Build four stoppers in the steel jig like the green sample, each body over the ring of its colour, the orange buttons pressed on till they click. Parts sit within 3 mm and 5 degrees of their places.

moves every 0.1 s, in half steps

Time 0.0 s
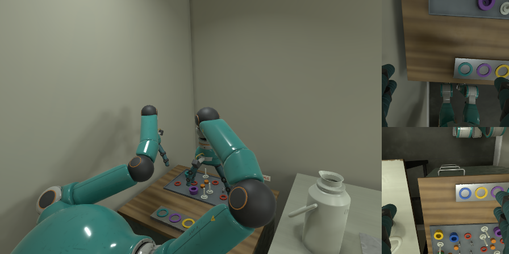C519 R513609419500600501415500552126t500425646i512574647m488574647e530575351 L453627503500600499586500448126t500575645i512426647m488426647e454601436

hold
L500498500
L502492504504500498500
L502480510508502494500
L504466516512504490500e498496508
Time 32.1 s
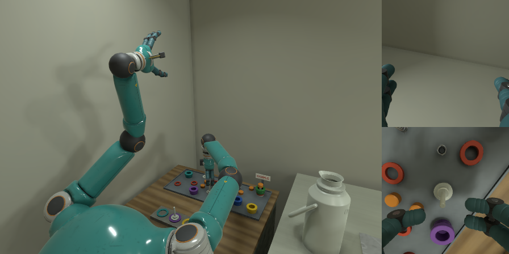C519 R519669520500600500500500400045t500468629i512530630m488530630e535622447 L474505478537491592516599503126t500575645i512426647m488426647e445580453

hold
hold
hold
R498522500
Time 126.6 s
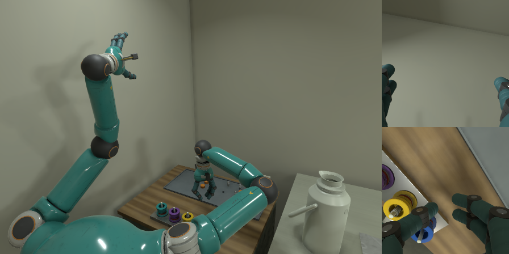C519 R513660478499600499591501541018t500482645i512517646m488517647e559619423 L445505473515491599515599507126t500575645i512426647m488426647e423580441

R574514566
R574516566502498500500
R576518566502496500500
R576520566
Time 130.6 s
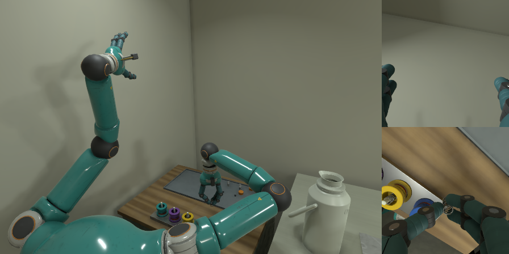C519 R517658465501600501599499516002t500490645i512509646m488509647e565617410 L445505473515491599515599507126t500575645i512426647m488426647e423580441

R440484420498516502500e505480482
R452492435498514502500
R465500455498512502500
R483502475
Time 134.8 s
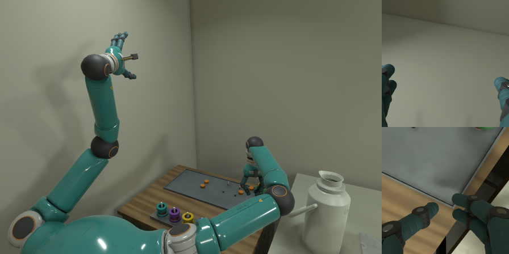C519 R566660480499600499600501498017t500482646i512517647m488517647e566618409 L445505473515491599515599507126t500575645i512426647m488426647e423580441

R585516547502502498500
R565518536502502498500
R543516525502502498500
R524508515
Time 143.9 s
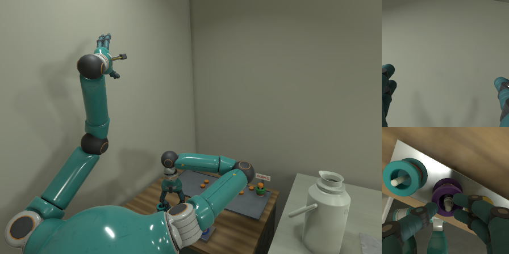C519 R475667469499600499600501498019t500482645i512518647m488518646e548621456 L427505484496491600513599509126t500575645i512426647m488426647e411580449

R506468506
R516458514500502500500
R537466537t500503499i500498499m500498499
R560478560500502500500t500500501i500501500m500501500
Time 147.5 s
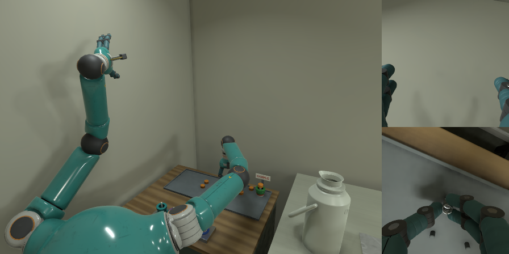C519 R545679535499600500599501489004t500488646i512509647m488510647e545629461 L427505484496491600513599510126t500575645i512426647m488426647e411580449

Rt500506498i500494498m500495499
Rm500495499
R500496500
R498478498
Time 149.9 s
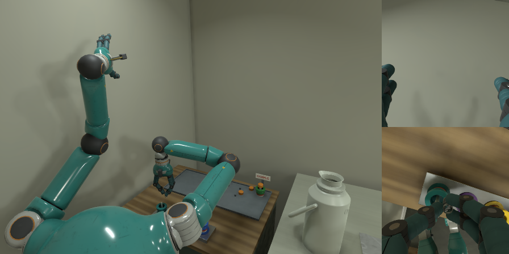C519 R464655481501600501598500482002t500489645i512508648m488508647e536616466 L427505484496491600513599509126t500575645i512426647m488426647e411580449

R459500471500502502500e472488515
R478502485
hold
hold
hold
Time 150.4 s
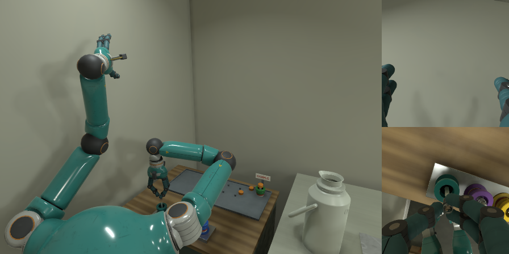C519 R460656478500600501598500481002t500489645i512508648m488508647e532614468 L427505484496491600513599509126t500575645i512426647m488426647e411580449

R500512502
R500526504498500500500
R500534502
R500536502
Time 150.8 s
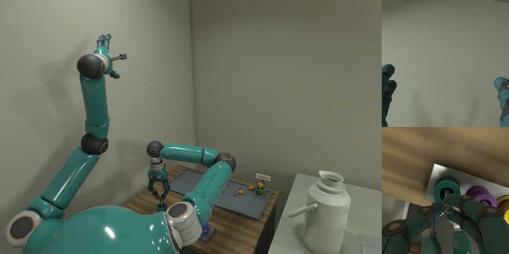C519 R460660479500600500598500481002t500489645i512508648m488508647e532617468 L427505484496491600513599509126t500575645i512426647m488426647e411580449

R500536500
R500534500
R500524498t500502499i500498498m500500499
R500514500t500496500i500504499m500505500
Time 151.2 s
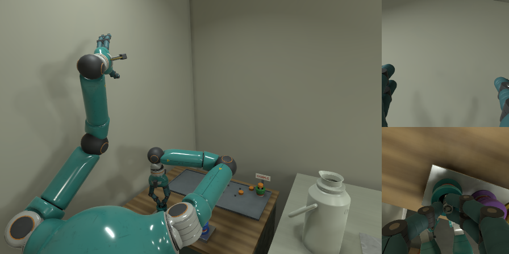C519 R460667479500600500598500481002t500489645i512508647m488508647e533620469 L427505484496491600513599509126t500575645i512426647m488426647e411580449

R500506500t500493500i500509499m500509500
R500504500t500492500i500509500m500509500
Rt500495500i500507500
R500500500i500503500m500503500
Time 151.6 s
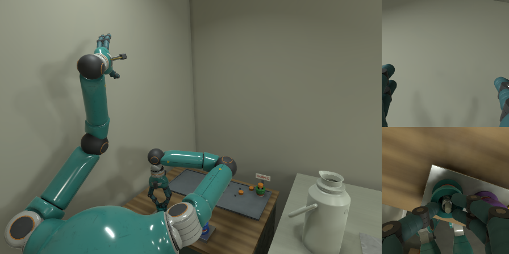C519 R460668479500600500598500481017t500482646i512516647m488516647e533621469 L427505484496491600513599510126t500575645i512426647m488426647e411580449

hold
hold
R500492500
R500482502
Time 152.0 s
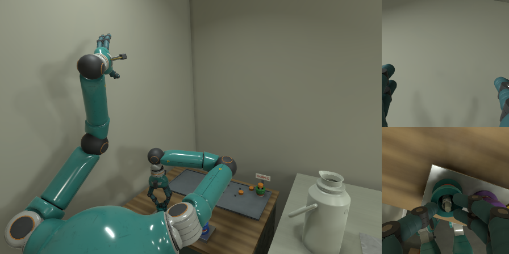C519 R460667479500600500598500481019t500481645i512518647m488518647e533621469 L427505484496491600513599509126t500575645i512426647m488426647e411580449

R504466506
R514456516t500496500i500504500m500504500
R535464543t500494500i500506500m500506500
R554480568m500505500
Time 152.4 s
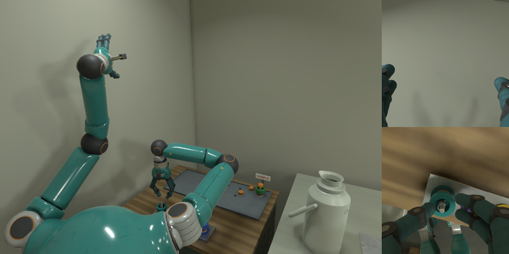C519 R465659485500600499598500481027t500477646i512522647m488522647e535618467 L427505484496491600513599510126t500575645i512426647m488426647e411580449

R568496580
R570504584e529502481
R570510584e520502485
R568512584
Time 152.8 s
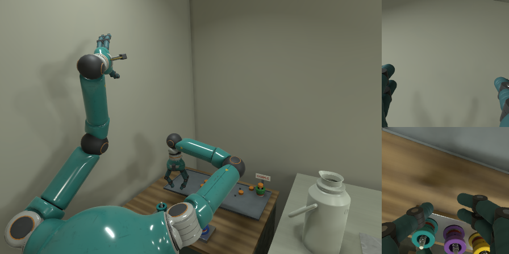C519 R478660501499600499598500481031t500476646i512524647m488523647e540619463 L427505484496491600513599509126t500575645i512426647m488426647e411580449

R568518584
R570520584
R570520584
R568520584
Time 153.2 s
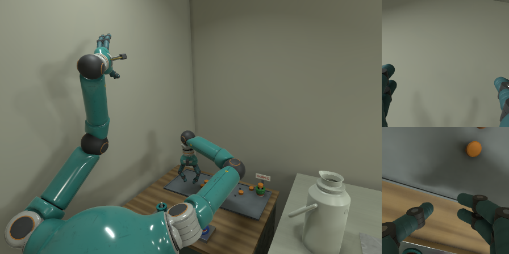C519 R496664521499600499598501481031t500476646i512524647m488523647e541621463 L427505484496491600513599510126t500575645i512426647m488426647e411580449

R568524584
R566526582
R564528580
R558526574
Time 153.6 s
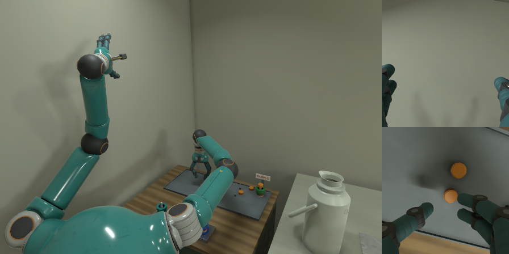C519 R510670538499600499598501481031t500475646i512524647m488523647e535624468 L427505484496491600513599509126t500575645i512426647m488426647e411580449

R544524557
R531522541
R513512522
R502504508
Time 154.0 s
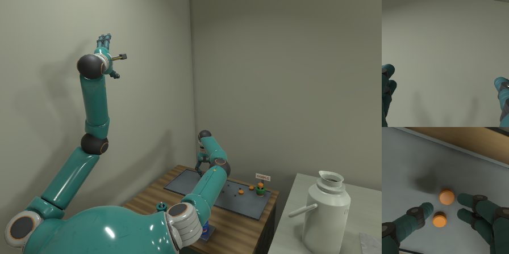C519 R516674545499600499598501481031t500475646i512524647m488523647e527625472 L427505484496491600513599509126t500575645i512426647m488426647e411580449

hold
hold
R500516498502500498500
R502532498t500504500i500496500m500496500
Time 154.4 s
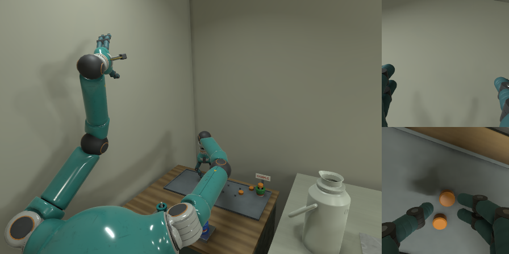C519 R516675545500600500598500481031t500475646i512524647m488523647e528626472 L427505484496491600513599510126t500575645i512426647m488426647e411580449

R502542498t500505500i500495500m500495500
R500538500t500505500i500495500m500495500
R500524500t500505500i500495500m500495500
Rt500505500i500495500m500495500
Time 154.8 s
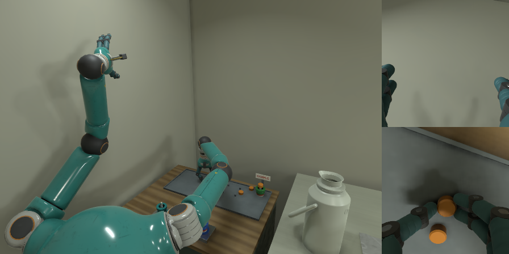C519 R516682545500600500598500481020t500481646i512518647m488518647e529630472 L427505484496491600513599509126t500575645i512426647m488426647e411580449

Rt500501500i500498500m500498500
Rt500504498i500497499m500497499
R500502500t500508497i500494498m500494498
Rt500512495i500492497m500492497
Rt500511496
Rt500511496i500492497m500492497
R500496500
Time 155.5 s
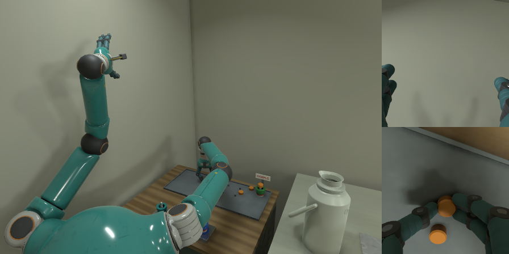C519 R516682545500600500598500481017t500482645i512517646m488516646e529630472 L427505484496491600513599510126t500575645i512426647m488426647e411580449

R496478494
R486456484500502500500
R467446461500504500500
R450448438500506500500
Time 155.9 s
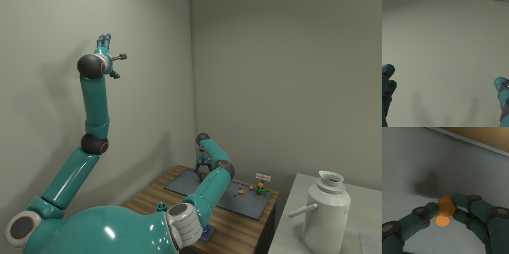C519 R512675541500600500598500479017t500483645i512517646m488516646e533626469 L427505484496491600513599510126t500575645i512426647m488426647e411580449

R440456424500506500500
R434464420500506502500e537478471
R430468416498506502500
R431470414498506502500
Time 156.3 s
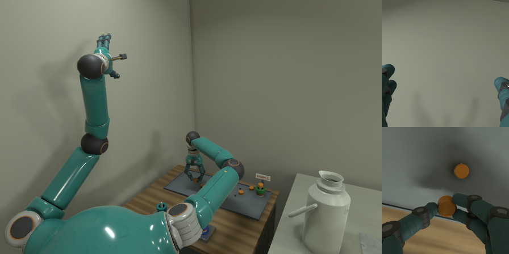C519 R499666524501600501597500475017t500483645i512517646m488516646e541622463 L427505484496491600513599510126t500575645i512426647m488426647e411580449

R432474416498506500500
R430476416498506500500
R430478416498506502500
R431478414498506502500
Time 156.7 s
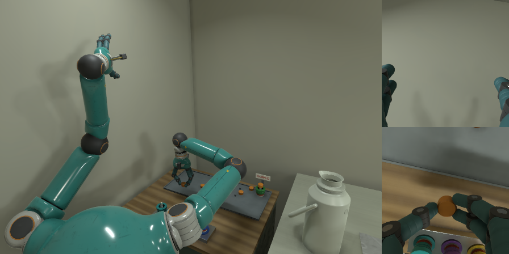C519 R486662509501600501596499471017t500483645i512517646m488516646e542619462 L427505484496491600513599510126t500575645i512426647m488426647e411580449

R431480414498506502500
R430484416498504500500
R434488420498504500500e469482517
R438490424498506500500
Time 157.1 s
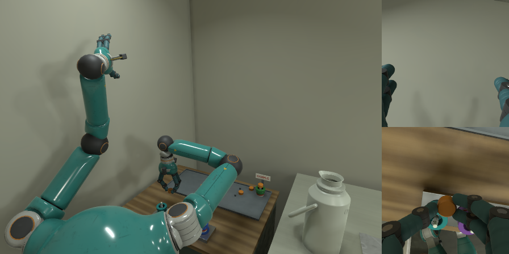C519 R469657488501600501594500467017t500483645i512517646m488516646e537617465 L427505484496491600513599510126t500575645i512426647m488426647e411580449

R452496439498506502500
R465502457500504502500
R483502479
hold
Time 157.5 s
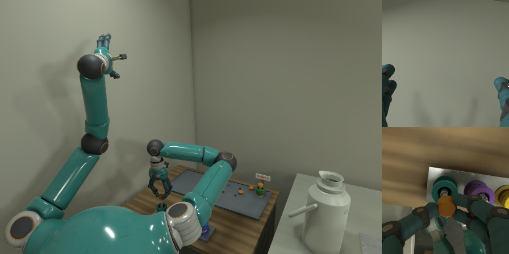C519 R461657479500600501593500464017t500483645i512517646m488516646e533615468 L427505484496491600513599510126t500575645i512426647m488426647e411580449

R500500500
R500500500498500500500
hold
R500502502
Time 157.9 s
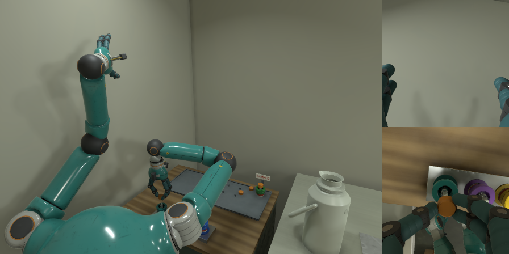C519 R461657478500600500593500464017t500483645i512517646m488516646e533615468 L427505484496491600513599510126t500575645i512426647m488426647e411580449

R498512502
R496520502
R498524500
R498524500500500502500
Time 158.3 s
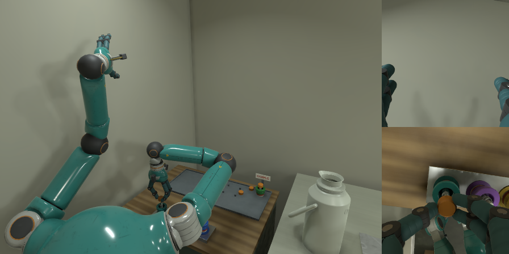C519 R460661479500600500593500464017t500483645i512517646m488516646e532617468 L427505484496491600513599509126t500575645i512426647m488426647e411580449

R500520500
R500516500
R500516500
R500516500t500508497i500493498m500494498
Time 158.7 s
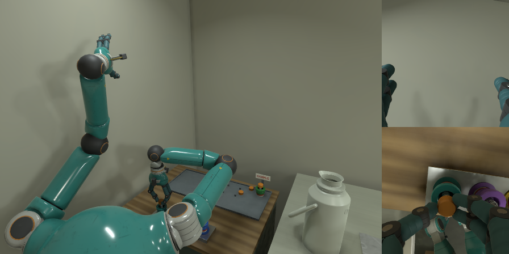C519 R460665479500600500593500464017t500483645i512517646m488516646e533619468 L427505484496491600513599509126t500575645i512426647m488426647e411580449

R500510500t500503499i500498499m500498499
R500502500t500499500i500501500m500501500
R500498500t500498500i500502500m500502500
R500496500t500497500i500503500m500503500
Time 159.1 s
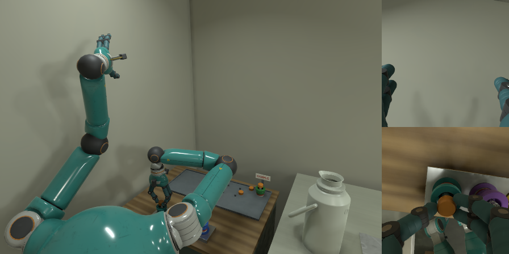C519 R460666479500600500593500464020t500481645i512519647m488518646e533620468 L427505484496491600513599510126t500575645i512426647m488426647e411580449

R500488500t500497500i500503500m500503500
R500480500t500504500i500495500m500496500
R502478500i500495500
R502482502i500495500
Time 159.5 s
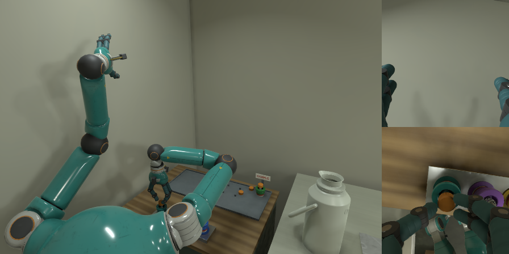C519 R460662479499600500593501464018t500482645i512517647m488517646e533618468 L427505484496491600513599510126t500575645i512426647m488426647e411580449

R502488502t500505500i500495500m500495500
R500492500t500505500i500495500m500495500
R500498500i500495500
R500502500t500505500i500495500m500495500
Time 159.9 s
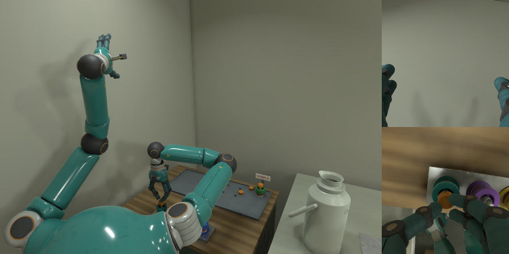C519 R460660479500600500593501464007t500487645i512512647m488511646e533617468 L427505484496491600513599510126t500575645i512426647m488426647e411580449

R500504500t500505500i500495500m500495500
R500506500t500505500i500495500m500495500
R500506500t500505500i500495500m500495500
R500506500t500504499i500496499m500497499
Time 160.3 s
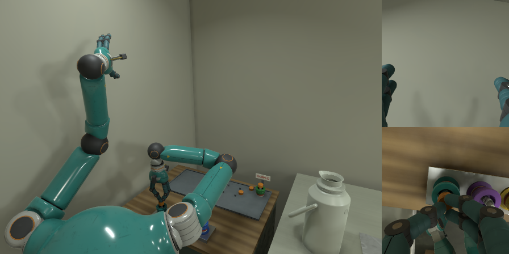C519 R460661479500600500593500464000t500493645i512506647m488506647e533618468 L427505484496491600513599509126t500575645i512426647m488426647e411580449

R500512500t500508496i500493497m500494497
R500518498t500510495i500491496m500491496
R500520498m500492497
R500524500
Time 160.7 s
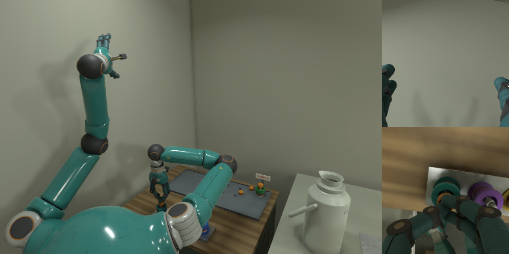C519 R460663479499600501593501464000t500497643i512502645m488503645e533619468 L427505484496491599513599510126t500575645i512426647m488426647e411580449

R502528500
R502528500
R504528498496500498500
hold
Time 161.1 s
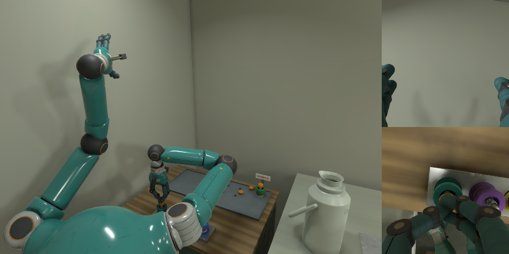C519 R460663479499600501593502464000t500497643i512502645m488502644e533619468 L427505483496491599513599510126t500575645i512426647m488426647e411580449

hold
R504512498t500505498i500497499m500497499e498496500
R504494500t500498500i500503500m500503500
R510478508498502498500t500491502i500510502m500510502
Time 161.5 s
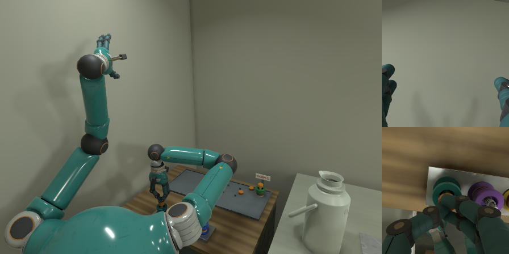C519 R460663479499600500593500464000t500496644i512503645m488503645e533618468 L427505484496491600513599509126t500575645i512426647m488426647e411580449

R519468521t500492502i500507502m500507502
R539482545500502500500t500486502i500514502m500514502
R558500568500502500500t500485501i500515501m500515501
R568510578500504500500
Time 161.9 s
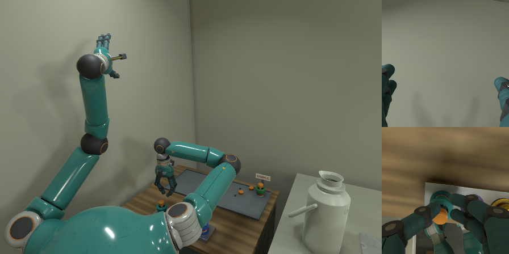C519 R468659488499600499593500463016t500482646i512516647m488516647e538617465 L427505484496491600513599510126t500575645i512426647m488426647e411580449

R570514580
R570518580502504498500
R570522582502504498500
R568522580
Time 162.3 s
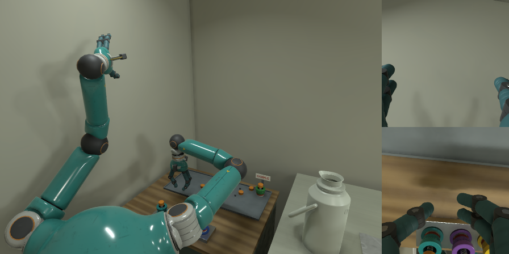C519 R484663505500600499592500460030t500476646i512523647m488523647e542620462 L427505484496491600513599509126t500575645i512426647m488426647e411580449

R570522580500502500500e504508498
R570524580502504500500e500504500
R568524580
R564528574502504498500
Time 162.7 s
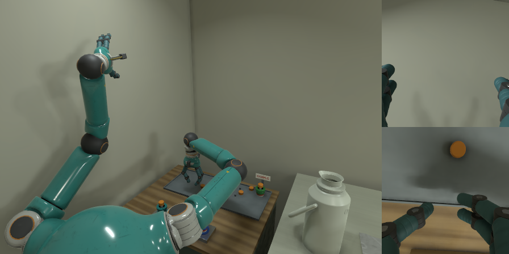C519 R499667522499600499591500458031t500476646i512523647m488523647e542622462 L427505484496491600513599510126t500575645i512426647m488426647e411580449

R558530570
R544526553500502500500
R531522537500502500500
R517512521
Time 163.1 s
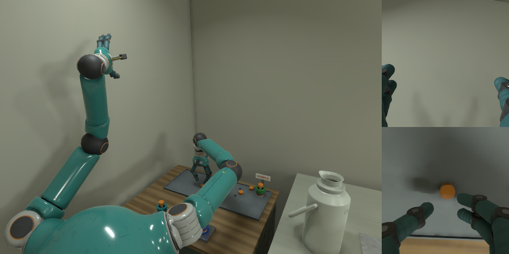C519 R510673534499600499590500456031t500476646i512523647m488523647e538625466 L427505484496491600513599509126t500575645i512426647m488426647e411580449

hold
hold
hold
R498516500502500500500
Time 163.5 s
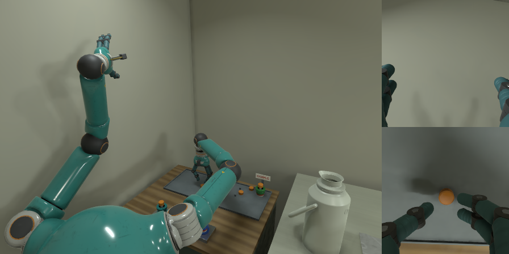C519 R510674535500600499590500456031t500476646i512523647m488523647e537625466 L427505484496491600513599510126t500575645i512426647m488426647e411580449

R498534498t500505500i500495500m500494500
R500542498502500500500t500506500i500494500
R502538500t500506500i500494500m500494500
R500524500t500506500i500494500m500493500
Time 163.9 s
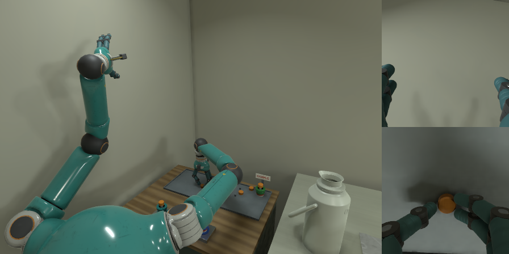C519 R510681535500600501590501456020t500481646i512519647m488518647e539628465 L427505484496491600513599509126t500575645i512426647m488426647e411580449

Rt500503500i500494500m500494500
Rt500504499i500497499m500497499
Rt500508496i500494497m500495497
R500504500t500512495i500492496m500492496
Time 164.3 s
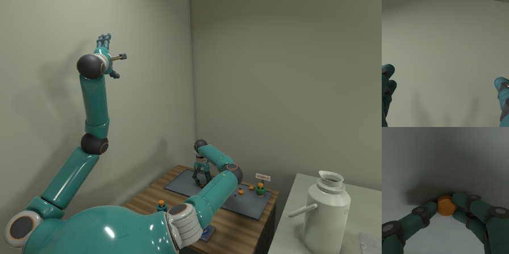C519 R510682535500600501590501456018t500482646i512517647m488517647e539629465 L427505484496491600513599510126t500575645i512426647m488426647e411580449

hold
hold
R494482490500502500500
R489462476
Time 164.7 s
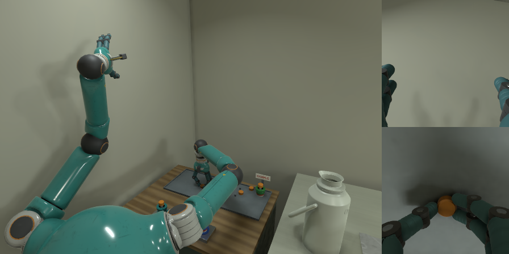C519 R510682534500600501590500456017t500482645i512516646m488516647e539628465 L427505484496491600513599509126t500575645i512426647m488426647e411580449

R476452449500502500500
R462458427500504500500
R457462413
R455464411498504500500
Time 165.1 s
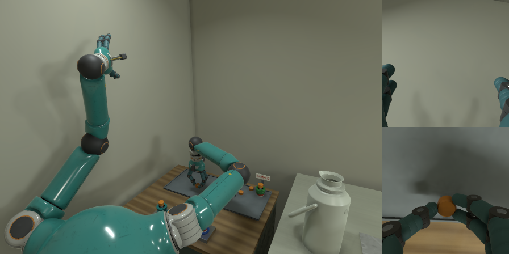C519 R503673522500600501589501454017t500482645i512516646m488516647e546624459 L427505484496491600513599510126t500575645i512426647m488426647e411580449

R453466409498504500500
R453466407e519474477 Le498500500
R453468407498504502500
R453468407
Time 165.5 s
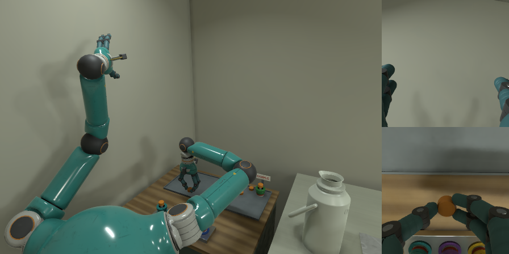C519 R493666503500600502588500452017t500482645i512516646m488516647e550619454 L427505484496491600513599510126t500575645i512426647m488426647e411580449

R451470406498504500500
R451472406498504500500
R453474411
R457478415498502502500
